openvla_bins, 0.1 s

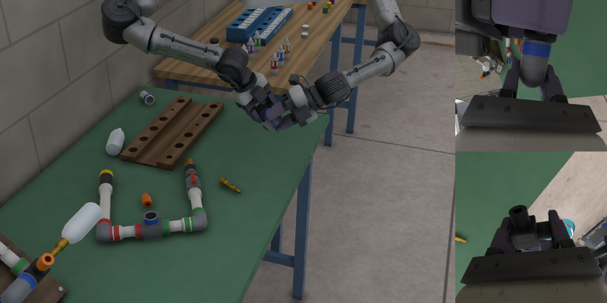R 101 -116 1588, 50 64 58, 68 -71 20, 52. L 127 -85 1528, -85 48 22, 51 65 57, 34. Base. Camera 1730, -3 -84 -53

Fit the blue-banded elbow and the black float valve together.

128 128 129 128 128 128 194 128 128 128 128 128 128 0 128 128 128
